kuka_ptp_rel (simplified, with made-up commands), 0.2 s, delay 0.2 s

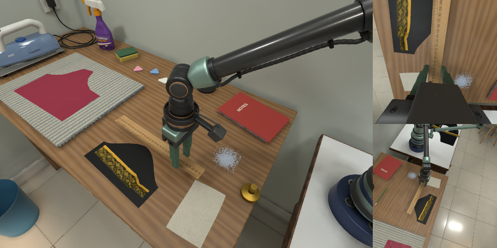R joints -24 40 80 59 27, 454 207 872, 0 0 -100, -5 -100 0, 33. Camera 287 435 1304, 38 -56 -73, -82 -58 2

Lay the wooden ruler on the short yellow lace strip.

PTP_REL {A1 -2.17, A2 9.24, A3 -15.42, A4 6.17, A5 3.01}
GRIP(22.9)
